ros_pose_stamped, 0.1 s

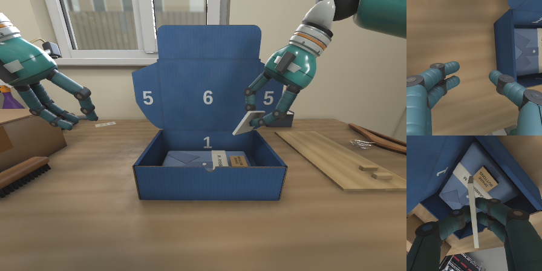R 543 -114 909, 17 43 -89, -66 -62 -43, 1, tips 0 -10 145, 12 7 147, -12 8 147. L 524 263 914, 34 -29 -89, -15 -96 25, 41, tips 0 29 146, 12 -28 146, -12 -28 147. Base. Head 0 22. Camera 196 0 1006, 93 0 -38, 0 -100 0
right_pose: {position: {x: 0.5428, y: -0.1142, z: 0.9090}, orientation: {x: -0.900, y: 0.364, z: -0.001, w: 0.238}}
right_gripper: {position: 0.0006}
right_thumb: {thumb_x: 0.0000, thumb_y: -0.0099, thumb_z: 0.1450}
right_index: {index_x: 0.0115, index_y: 0.0075, index_z: 0.1469}
right_middle: {middle_x: -0.0115, middle_y: 0.0083, middle_z: 0.1467}
left_pose: {position: {x: 0.5243, y: 0.2634, z: 0.9143}, orientation: {x: 0.972, y: -0.049, z: 0.184, w: 0.140}}
left_gripper: {position: 0.0406}
left_thumb: {thumb_x: 0.0000, thumb_y: 0.0294, thumb_z: 0.1456}
left_index: {index_x: 0.0115, index_y: -0.0283, index_z: 0.1465}
left_middle: {middle_x: -0.0115, middle_y: -0.0282, middle_z: 0.1465}
base: {forward: 0.0000, left: 0.0000, turn_left: 0.000}
head: {pan: 0.000, tilt: 0.386}

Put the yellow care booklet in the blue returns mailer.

right_pose: {position: {x: 0.5416, y: -0.0646, z: 0.8999}, orientation: {x: -0.918, y: 0.241, z: 0.000, w: 0.315}}
right_gripper: {position: 0.0000}
right_thumb: {thumb_x: 0.0000, thumb_y: 0.0033, thumb_z: 0.1385}
right_index: {index_x: 0.0115, index_y: -0.0055, index_z: 0.1409}
right_middle: {middle_x: -0.0115, middle_y: -0.0038, middle_z: 0.1415}
left_thumb: {thumb_x: 0.0000, thumb_y: 0.0295, thumb_z: 0.1455}
left_index: {index_x: 0.0115, index_y: -0.0284, index_z: 0.1464}
left_middle: {middle_x: -0.0115, middle_y: -0.0283, middle_z: 0.1464}
base: {forward: 0.0002, left: 0.0001, turn_left: 0.000}
